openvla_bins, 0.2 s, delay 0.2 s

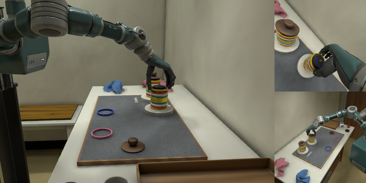R 90 -23 949, 3 97 25, 95 -10 31, 66, tips 15 6 124, 21 87 126, 4 87 125, -12 82 121, -28 84 109. Camera 361, 0 -96 -27

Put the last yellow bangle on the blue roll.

128 125 127 128 128 128 184 127 126 128 128 131 128 128 131 128 128 130 128 128 129 128
